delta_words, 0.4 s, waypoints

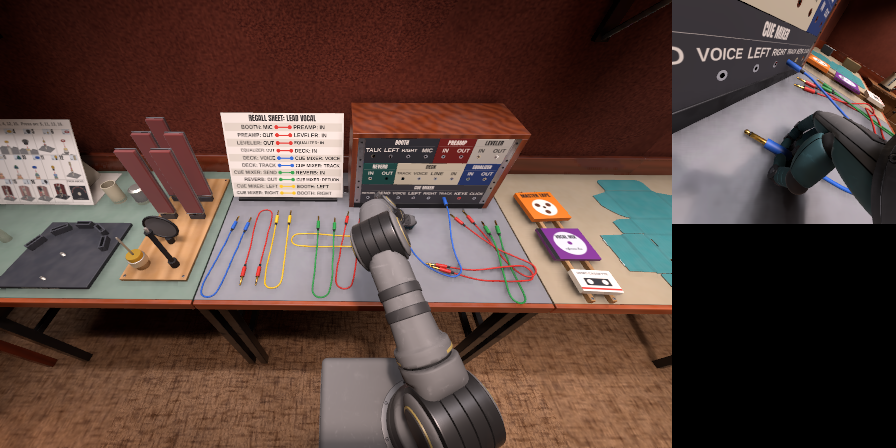R 232 714 607, -3 95 31, 100 0 9, 1, tips 15 28 89, 16 47 90, 5 36 58. Base. Head 0 49. Camera 710, 0 75 66, 100 0 0

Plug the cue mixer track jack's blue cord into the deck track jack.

R right 1 down 2 tipaway 0 close 1t501510497i501491496m500500495 B500500500
